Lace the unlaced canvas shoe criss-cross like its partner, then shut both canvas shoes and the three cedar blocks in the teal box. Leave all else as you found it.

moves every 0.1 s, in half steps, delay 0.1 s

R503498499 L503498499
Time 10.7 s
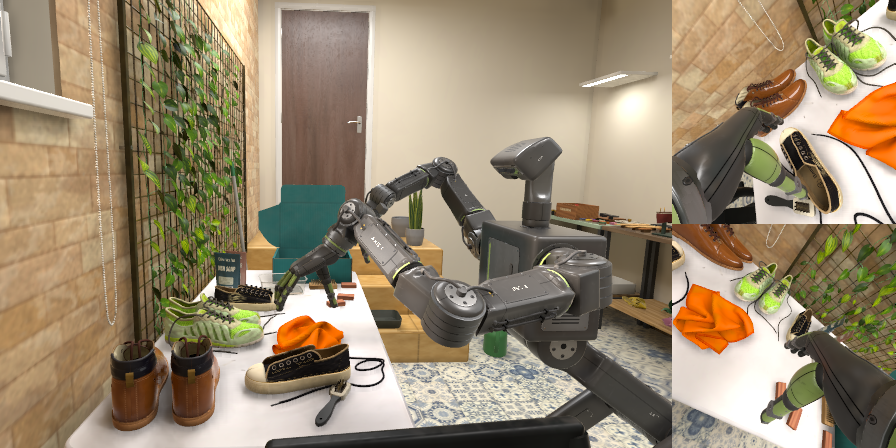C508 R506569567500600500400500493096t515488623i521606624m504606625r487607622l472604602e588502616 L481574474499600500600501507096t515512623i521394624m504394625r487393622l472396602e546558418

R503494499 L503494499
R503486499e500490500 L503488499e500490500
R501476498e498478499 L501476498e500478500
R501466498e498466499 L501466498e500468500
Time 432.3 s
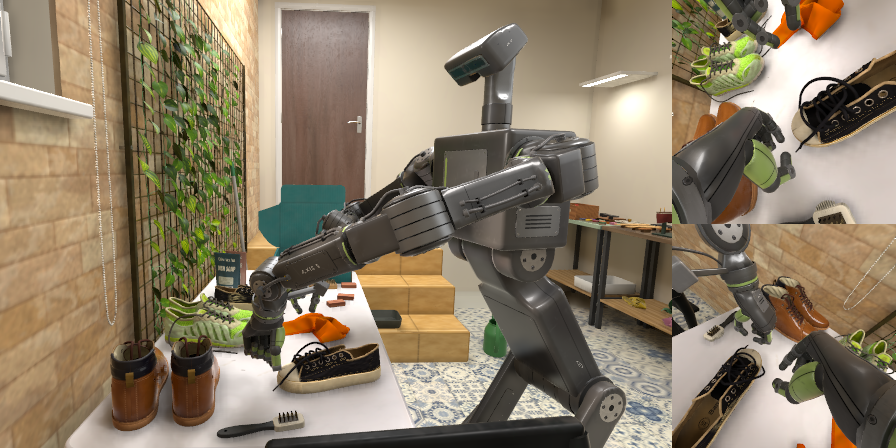C508 R479581484511595471406500466006t515532624i516562625m507544574r490540566l479539559e512538582 L466603452508598481536479409007t517469607i518437608m506457574r490460566l478461559e527518404

hold
L502518494513482506500t500498499i500502499r500500499
L503538492523462514500t501496498i501504498m500500498r500500498l501500499e527528463
L506544489525458515500t500499499i500501499m500499500r500500499l501500500e529530464
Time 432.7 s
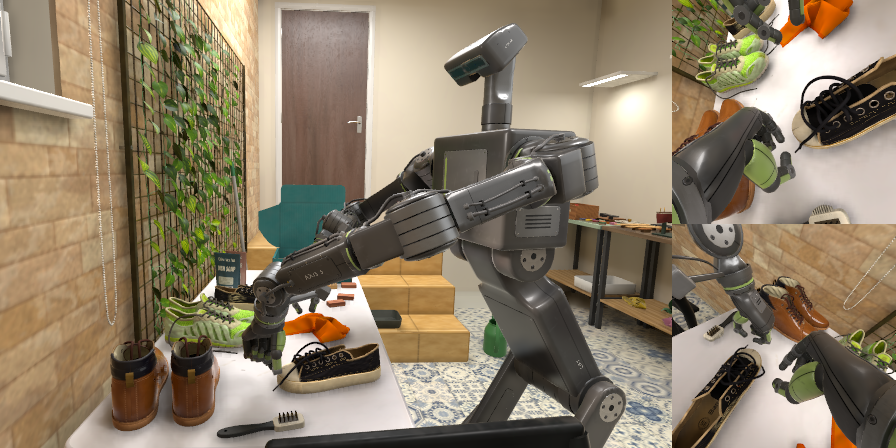C508 R479581484511595471406500466006t515532624i516562625m507544574r490540566l479539559e512538582 L466606451506599487544486412006t517468606i518438607m506457574r490460566l478461559e529519402

L505540491521466513500t500497499i500502499m500500499r500500499l500500499
L504536495512482508500t500496499i500504499m500500497r500500497l500500498
L503530499t500498501i500503501m500500501r500500501l500500501
L500514500t500498502i500503502
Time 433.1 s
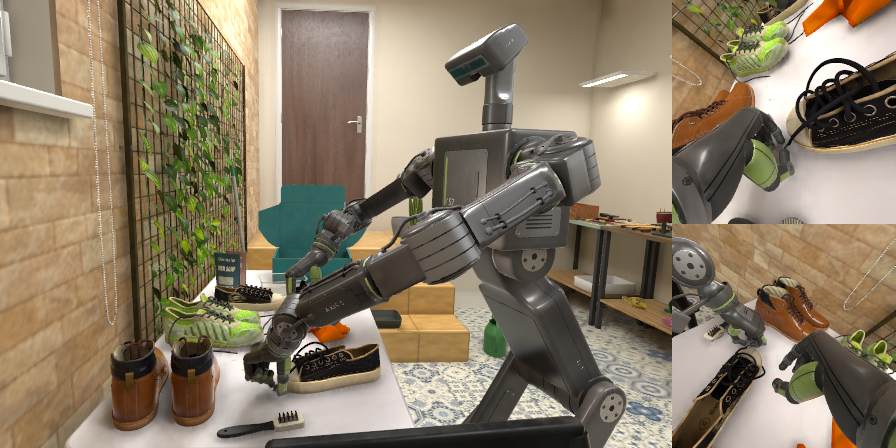C508 R479581484511595471406500466006t515532624i516562625m507544574r490540566l479539559e512538582 L466615451500600500562500421000t518464605i519442606m506457572r490460564l479461557e534526397

L502502501t500498502i500503502
Li501504500
Lt500497500i501505500
Lt500496499i501505499
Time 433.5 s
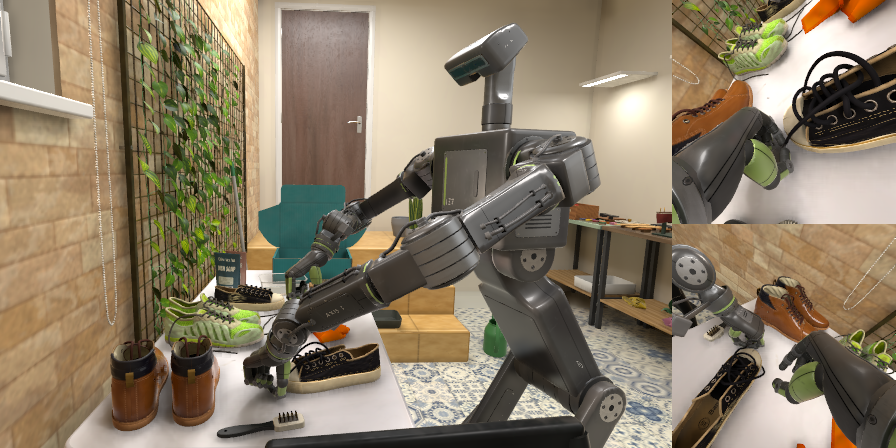C508 R479581484511595471406500466006t515532624i516562625m507544574r490540566l479539559e512538582 L466616451500600500561500421000t518462607i519445608m506456574r490460566l479461560e535528398

L502498501500498500500t500500499i500501500
Lt500498498i500502498m500500499r500500499l500500499
Lt501495496i501504496m500500497r500500497l500500497
Li501505496l501500497
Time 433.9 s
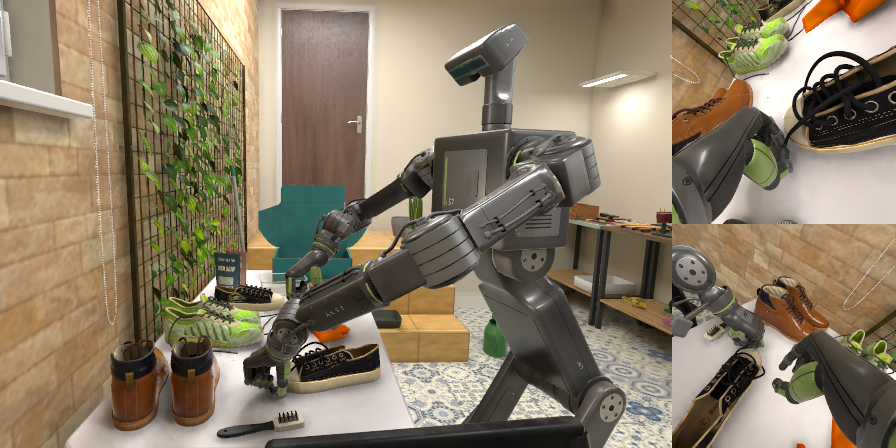C508 R479581484511595471406500466006t515532624i516562625m507544574r490540566l479539559e512538582 L466616451500600500562500422000t517462606i519447608m506456574r490460566l479461559e534528398

Lt501494497m500500497r500500497
Lt500496499i500504499m500500497r500500497l501499498
Lt500496498i500503499m500500497r500500497l501499498
Li501504499m500500497r500500497l500500498
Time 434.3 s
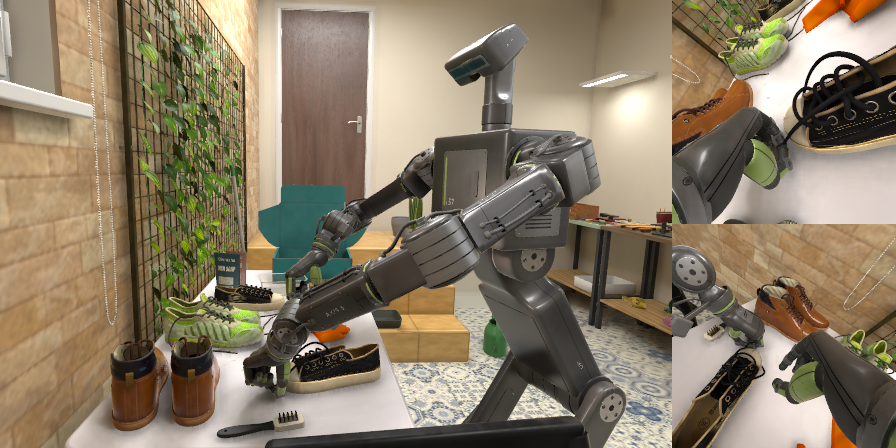C508 R479581484511595471406500466006t515532624i516562625m507544574r490540566l479539559e512538582 L466616451500600500562500422000t518459605i519449606m506456570r490460562l479460556e534528398

Lt501495497i501504498m500500497r500500497l500500498
L503496497t501495498m500500497l500500498
L510486491500496500500m500500497r500499497l500499498
L517476482500490500500m500500497l500499498
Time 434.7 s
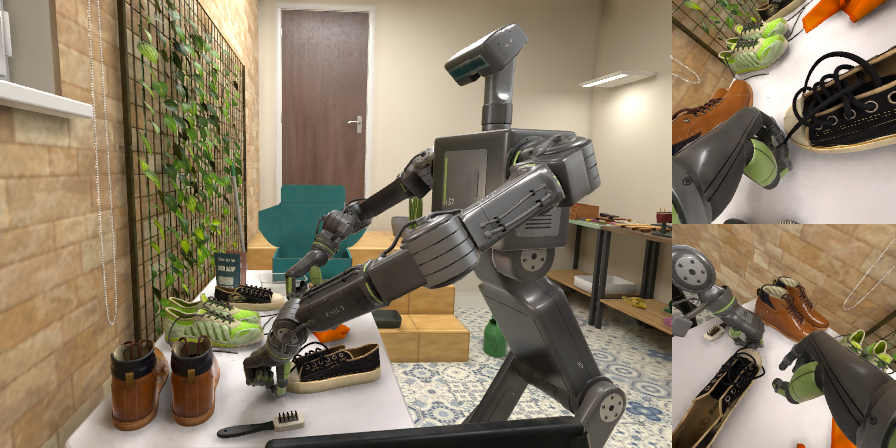C508 R479581484511595471406500466006t515532624i516562625m507544574r490540566l479539559e512538582 L466616451500600500562500422000t517459606i520449607m507456566r490460559l479460553e535528398

L518480483503484499500i500505498
L515490488503480499500m500499498r499499499l500499499
L514494490501480498500t501494497e486460497
L511492491501480498500r500498499e482454504
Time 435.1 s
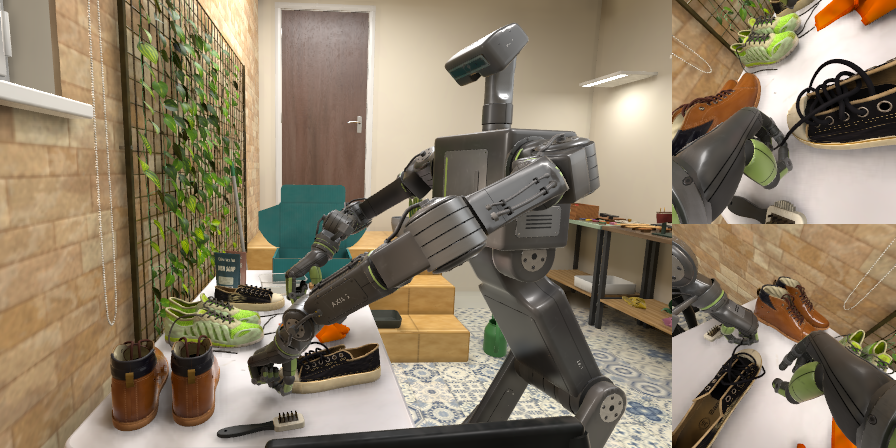C508 R479581484511595471406500466006t515532624i516562625m507544574r490540566l479539559e512538582 L469613447501600501572500430000t517460606i519449607m507456563r490459557l478459551e535521393

L511494491503480499500i501505497r500498499e485458506
L514494490503480499500e497474497
L517494493503480499500e512500483
L518494491503478499500t500499499i500501499
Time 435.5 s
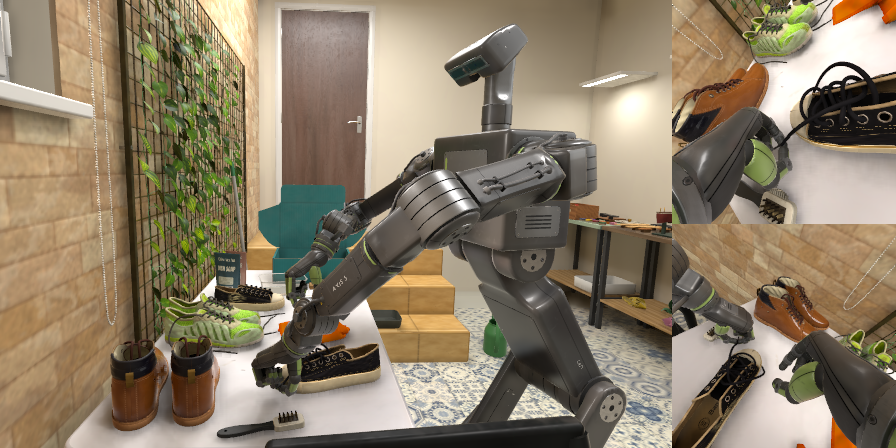C508 R479581484511595471406500466006t515532624i516562625m507544574r490540566l479539559e512538582 L472612445502600503580500441000t517459606i519449607m507455563r490457556l478458551e532512393

L526494486503466497500m500500502r500500501l500500501
L535492478505450498500i500500499m500501503r500501503l501501502
L541492472505438498500m500501504r500501503l501501503
L549494474507430498500t501497499i501502499r500501503
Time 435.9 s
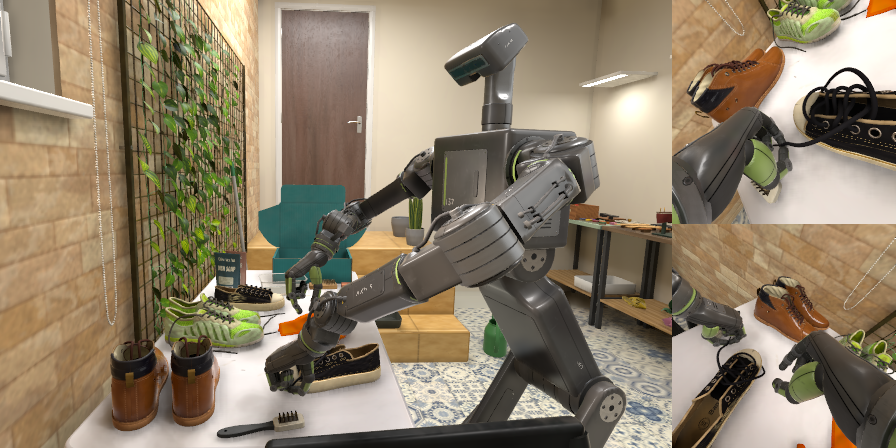C508 R479581484511595471406500466006t515532624i516562625m507544574r490540566l479539559e512538582 L478611442502600507594500467000t517460606i519448607m507456565r490458558l478459552e543523383

L558498479506422500500t501495498i501505498m500500501r500500501l500500501
L564500486506418502500t501494497i501506497m500499498r500500499l500499499
L566500493508418503500t501494497r500499497l500499498
L566504504506420502500m500499497
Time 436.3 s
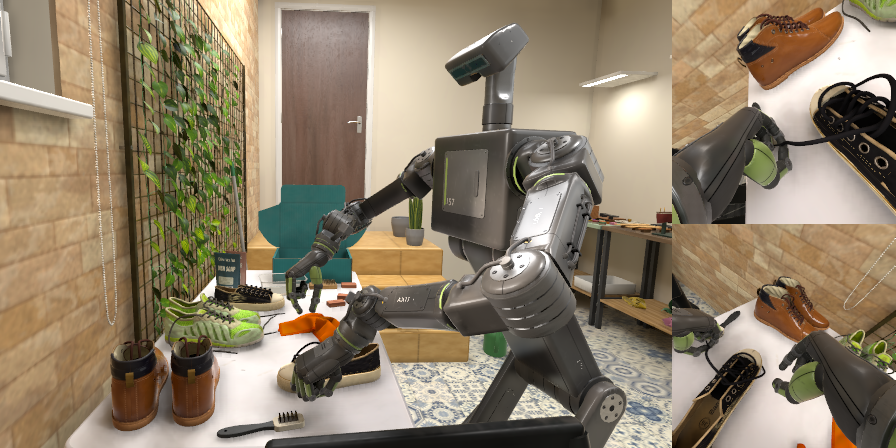C508 R479581484511595471406500466006t515532624i516562625m507544574r490540566l479539559e512538582 L489610439496599512597500524000t517459606i519449607m507456565r490458559l478459553e558537379

L569508515504420501500l500500498e512562544
L569510526502418501500r499499499l500500499e503564558
L567512531502420501500m500500499e503566573
L566518537499424497500e501566585
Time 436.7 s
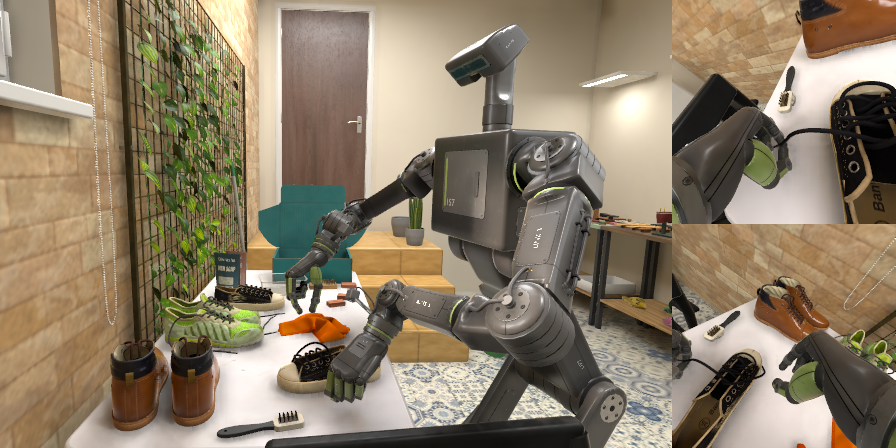C508 R479581484511595471406500466006t515532624i516562625m507544574r490540566l479539559e512539582 L503611441487598512565500576000t517459606i519449607m507455563r490457556l478459551e563550387

L557522536496436494500e498556586
L535514527496462494500t501498499i500501499m500500502r500501502l500500501
Lt500505500i499493500m500501507r501503504l500501503
Lt500509502i498489501r500501506l501502505
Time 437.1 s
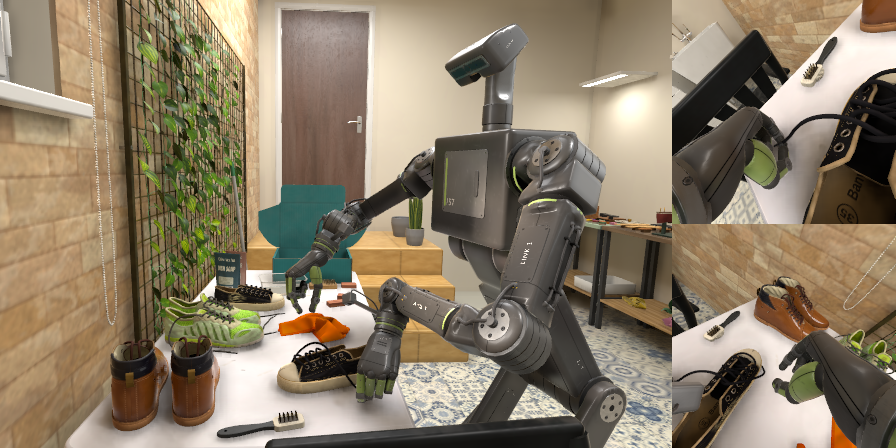C508 R479581484511595471406500466006t515532624i516562625m507544574r490540566l479539559e512538582 L512614447486599505532500595000t517459606i519448607m507455564r490457557l478459552e564561401

Lt501509502i499490501r500501504
Lt500506501m500500502
Lt500502499m500500502r500500502l500500502
Lm500500505r500500502
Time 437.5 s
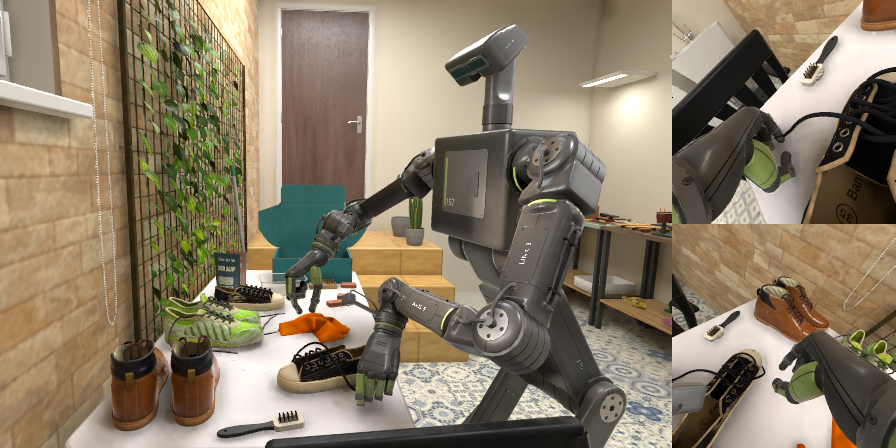C508 R479581484511595471406500466006t515532624i516562625m507544574r490540566l479539559e512538582 L512614447486599504532500595007t518468607i518437608m507456570r490459562l479461556e564561402

L503494499r500500502l500500502
L502470494r500500502
L503446492l501500501e479478480
L503442492r500501501l501500501e436438464
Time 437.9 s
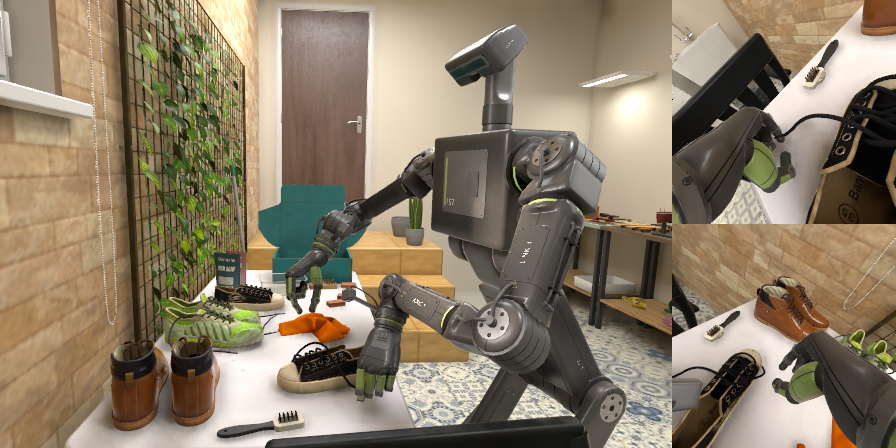C508 R479581484511595471406500466006t515532624i516562625m507544574r490540566l479539559e512538582 L512610446486599505532500595007t517468606i518437608m507456574r490459565l478461558e564561401

L503448491r500501501e417412459
L503460491e436426472
L504478495e470464488
hold
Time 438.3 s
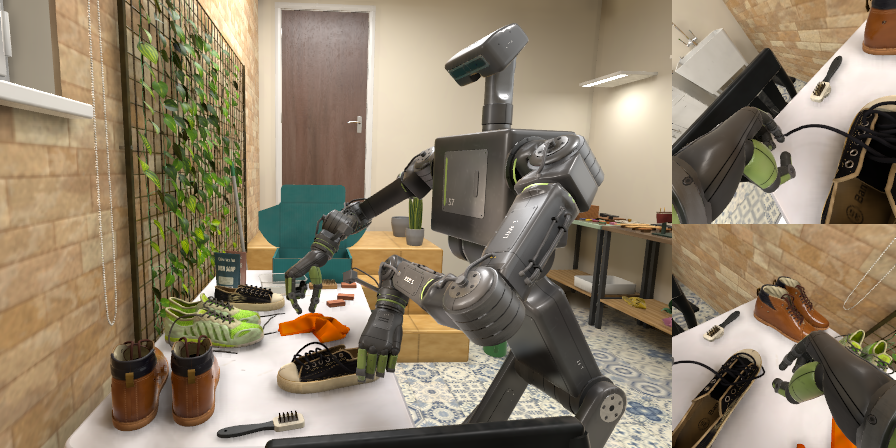C508 R479581484511595471406500466006t515532624i516562625m507544574r490540566l479539559e512538582 L513601444486599504532500595007t517468606i518437608m507456575r490460566l479461559e550547395

hold
hold
hold
hold
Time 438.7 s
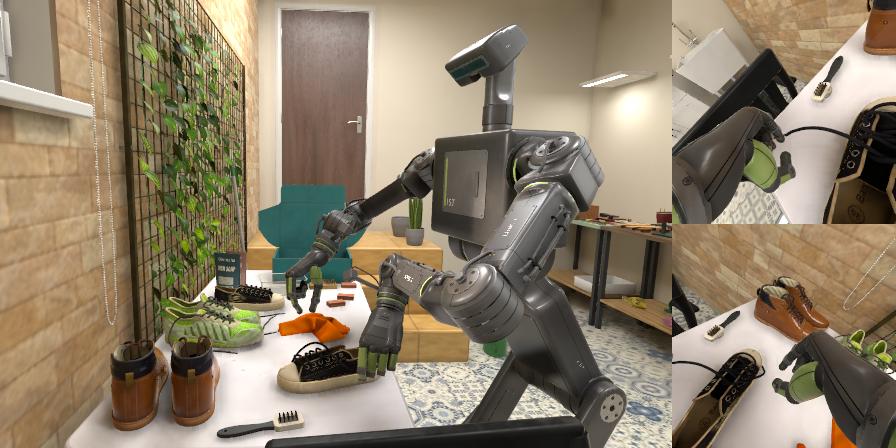C508 R479581484511595471406500466006t515532624i516562625m507544574r490540566l479539559e512539582 L513601444487599504532500595007t517468606i518437608m507456575r490460566l479461559e549546394

L500500500
hold
hold
L502498501
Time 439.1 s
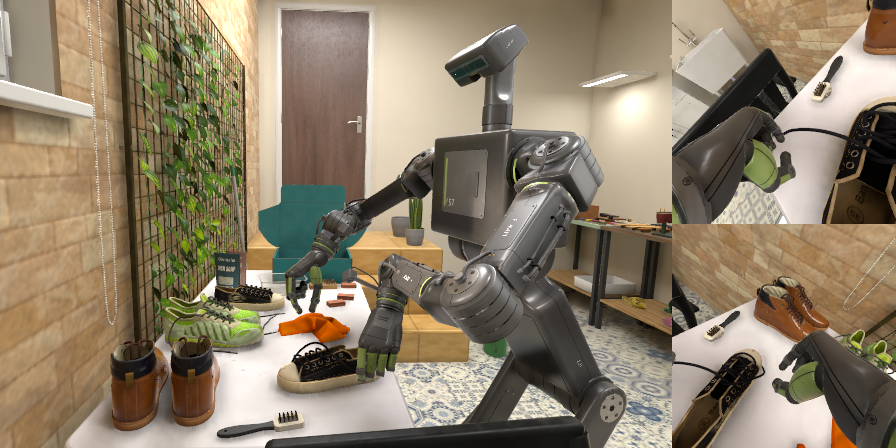C508 R479581484511595471406500466006t515532624i516562625m507544574r490540566l479539559e512539582 L513601444487599504532500595007t517468606i518437608m507456575r490460566l479461559e549546394

hold
hold
hold
hold
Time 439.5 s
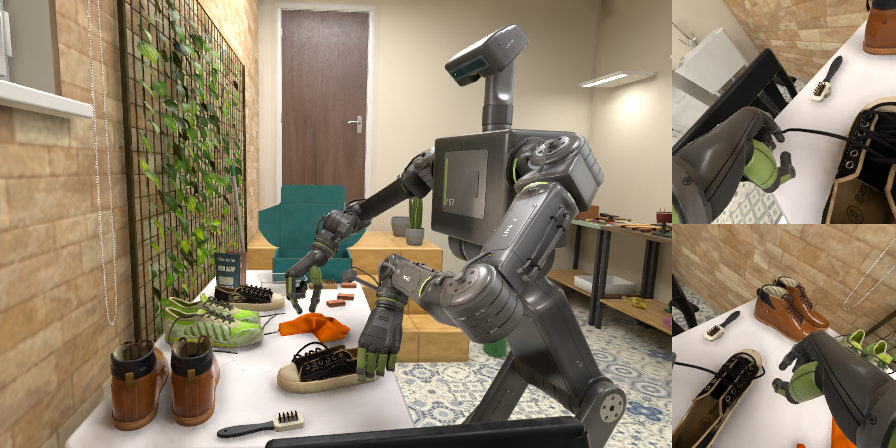C508 R479581484511595471406500466006t515532624i516562625m507544574r490540566l479539559e512539582 L513601444487599504532500595007t517468606i518437608m507456575r490460566l479461559e549546394

hold
hold
hold
Le490488499
Le482478498
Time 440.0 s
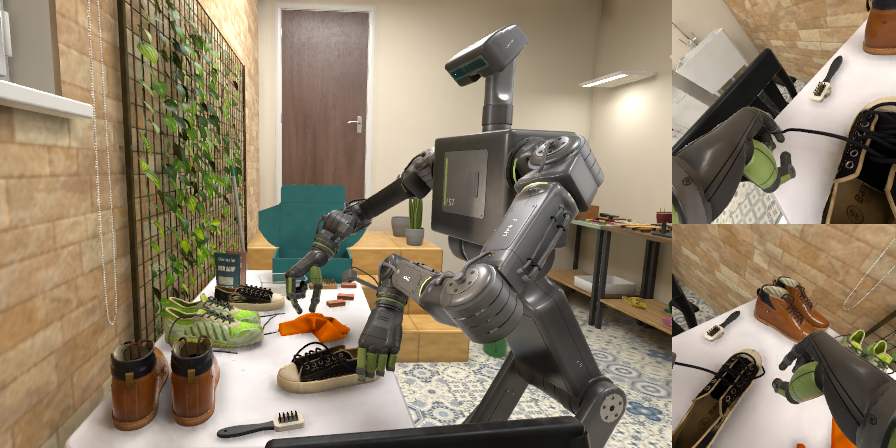C508 R479581484511595471406500466006t515532624i516562625m507544574r490540566l479539559e512539582 L513601444487599505532500595007t517468606i518437608m507456575r490460566l479461559e549546394

Le477472499
L511500491
L528500480e510490478
L532492475500506500500
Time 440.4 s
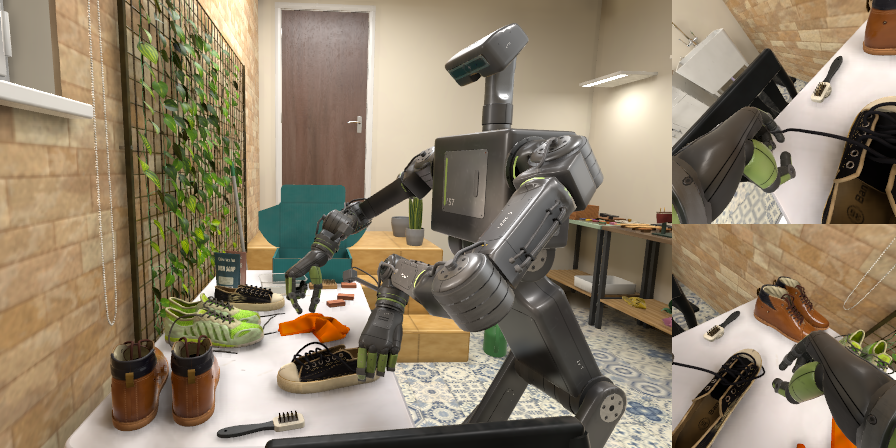C508 R479581484511595471406500466006t515532624i516562625m507544574r490540566l479539559e512538582 L513601444487599504532500595007t517468606i518437608m507456575r490460566l479461559e546541394

L523476476500516500500
L511462480500528500500
L499456485500538500500
L491460489500554500500e508438452
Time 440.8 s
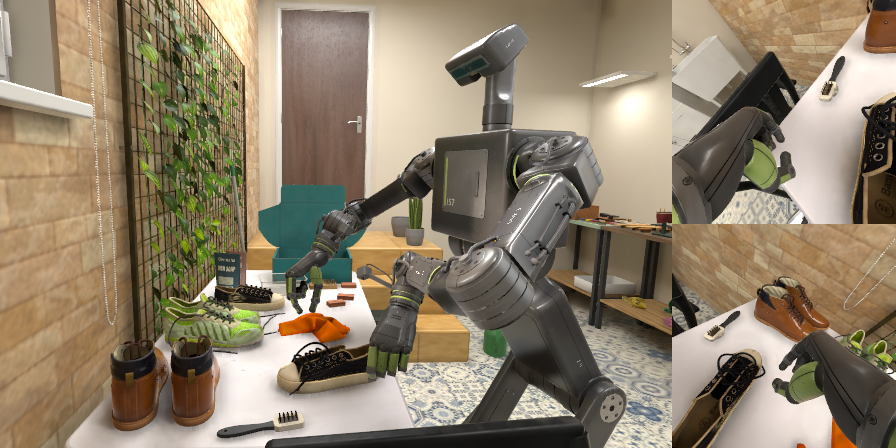C508 R479581484511595471406500466006t515532624i516562625m507544574r490540566l479539559e512538582 L518597439488599506543500590007t517468606i518437608m507456575r490460566l479461559e549537386

L489470494496570499500e514432448
L489478496494582498500e529436445
L485484499495586496500e540438446
L484490499497588497500e542434451
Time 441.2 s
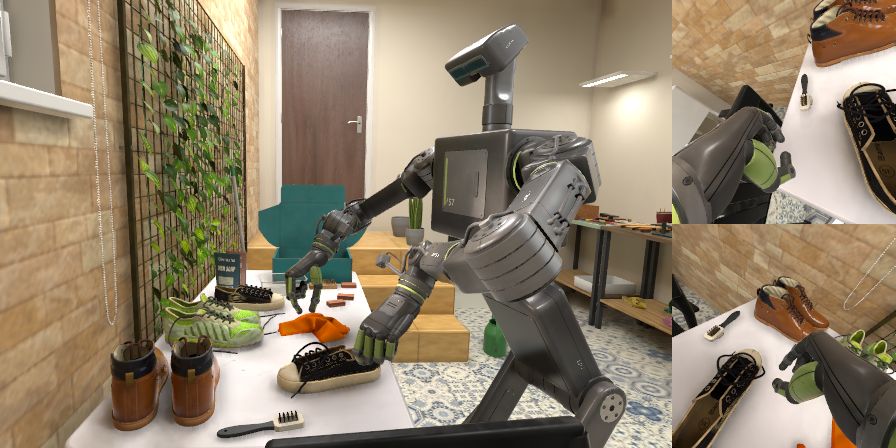C508 R479581484511595471406500466006t515532624i516562625m507544574r490540566l479539559e512539582 L516590438492599509581501559007t517468606i518437608m507456575r490460566l479461559e552524375

L483492501496588499500e540434457
L485494501496586499500e532438469
L486494504496586501500e517436481
L486496504496588501500e505442491
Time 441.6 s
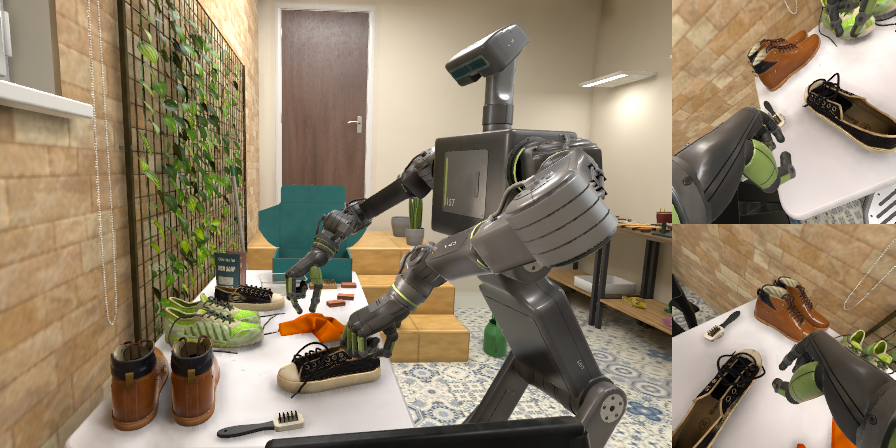C508 R479581484511595471406500466006t515532624i516562625m507544574r490540566l479539559e512538582 L513589438500600508600500498007t517468606i518437608m507456575r490460566l479461559e560510366

L487496502496588501500e497446497
Re500500500 L488494504497584503500e478446509
L489494509498580506500e447420533
L492496506499566504500e429412554
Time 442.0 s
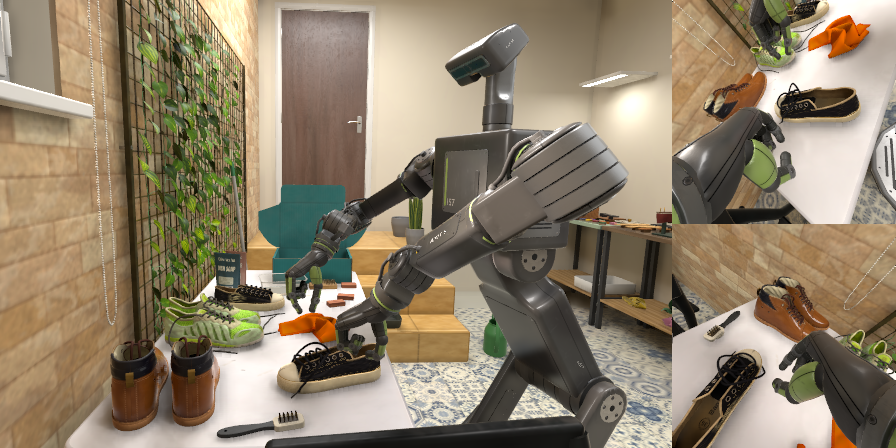C508 R479581484511595471406500466006t515532624i516562625m507544574r490540566l479539559e512538582 L510589438502600503578500438007t517468606i518437608m507456575r490460566l479461559e559497366

L493494502499542502500e449436544
L495496502499520502500e475474523
L497498501499514504500e501510498
L502498501499514502500
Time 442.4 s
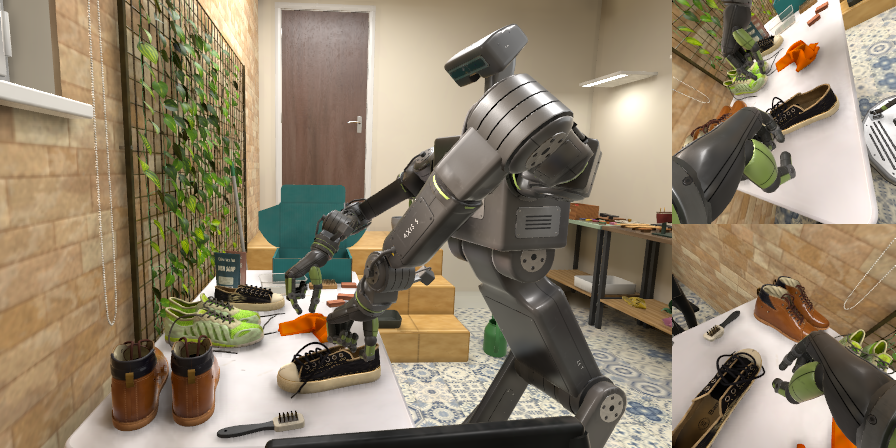C508 R479581484511595471406500466006t515532624i516562625m507544574r490540566l479539559e512539582 L508588438501600502553501415007t517468606i518437608m507456575r490460566l479461559e549485374

L504498501500514500500
L504496501500516500500
L502498501500516500500
L501498503500514500500
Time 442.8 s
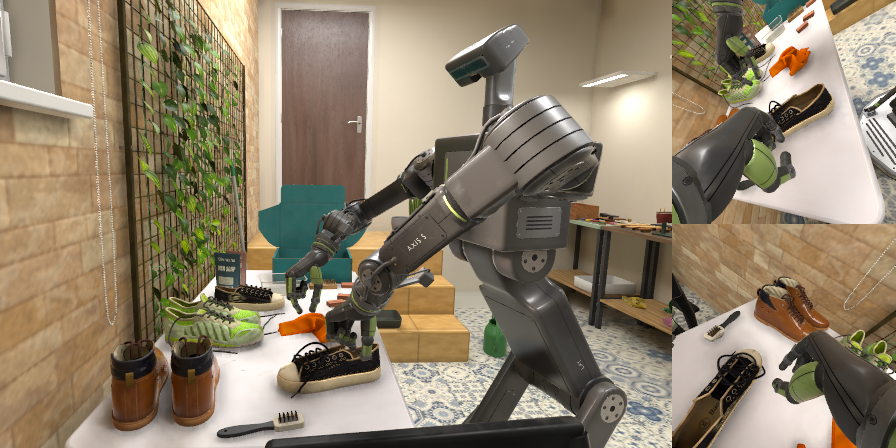C508 R479581484511595471406500466006t515532624i516562625m507544574r490540566l479539559e512539582 L508588438500600501544501410007t517468606i518437608m507456575r490460566l479461559e553493369

L501498503497514501500e509526492
L501498503497514501500
L500498500500514500500
L498496499499520502500e508528496
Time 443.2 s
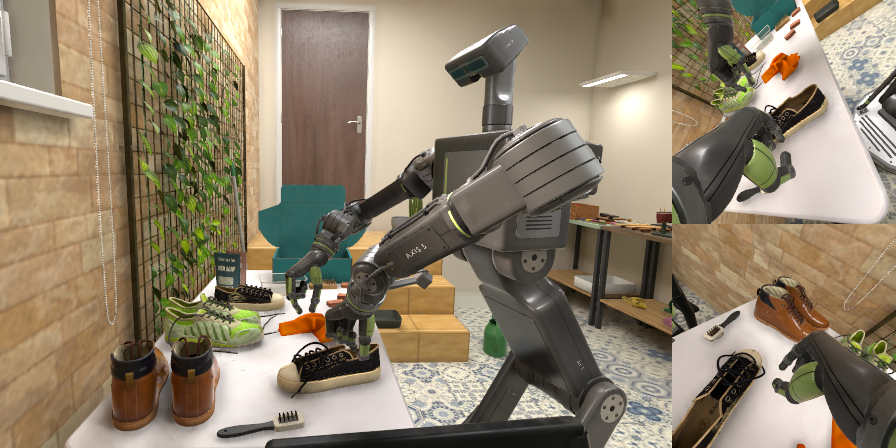C508 R479581484511595471406500466006t515532624i516562625m507544574r490540566l479539559e512539582 L508588438500600500534500406007t517468606i518437608m507456575r490460566l479461559e555498368

L496496501499544504500e501550503
L491496501501572504500
L490496503502586505500
L489494502504588506500e448524541
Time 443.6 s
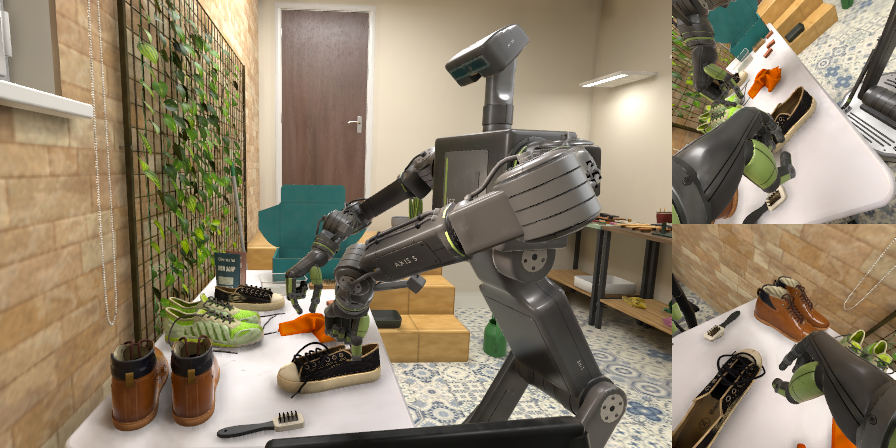C508 R479581484511595471406500466006t515532624i516562625m507544574r490540566l479539559e512539582 L506588438498600500502500400007t517468606i518437608m507456575r490460566l479461559e555507369

L490496503502588505500e444512546
L490494503502588507500e440506553
L491496501502588507500e440504558
L489494501502582507500e447500556
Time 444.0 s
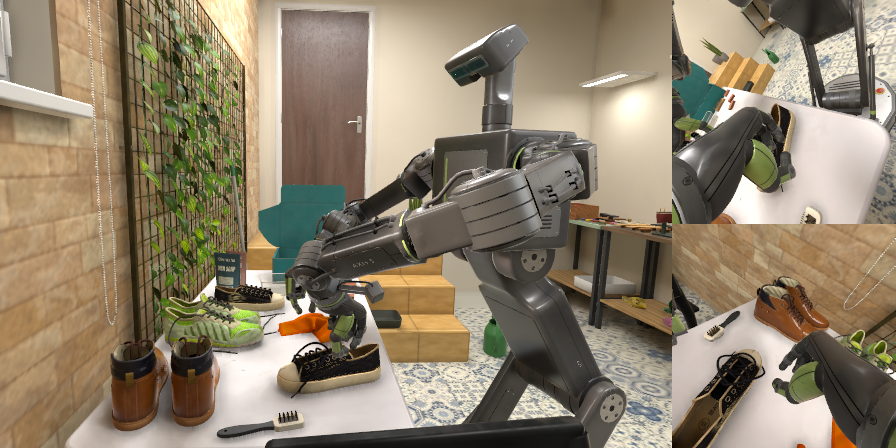C508 R479581484511595471406500466006t515532624i516562625m507544574r490540566l479539559e512539582 L503587439496600505441502419007t517468606i518437608m507456575r490460566l479461559e544511378

L494496500501552504500
hold
L503498499
hold
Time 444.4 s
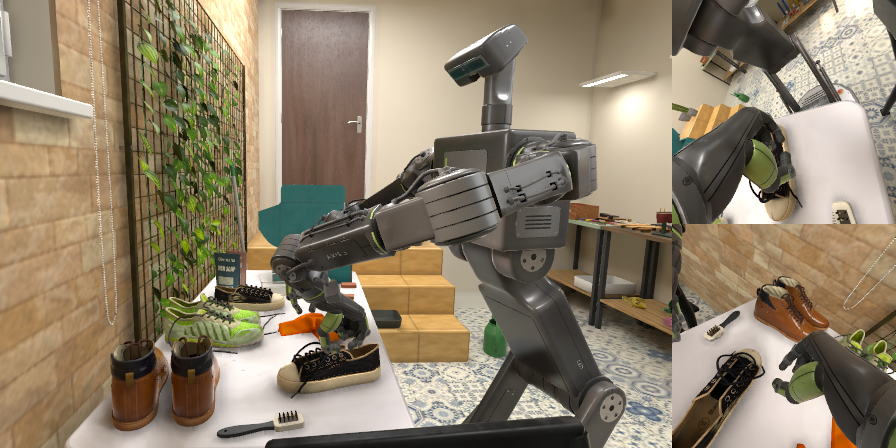C508 R479581484511595471406500466006t515532624i516562625m507544574r490540566l479539559e512539582 L501587439495600508414500448007t517468606i518437608m507456575r490460566l479461559e537511386

hold
hold
R515510475500520500500t500502500i500499500 L504498493
R526520450500540500500t501507498i501493498m500500499r500500498l500500499e495558427 L507498485
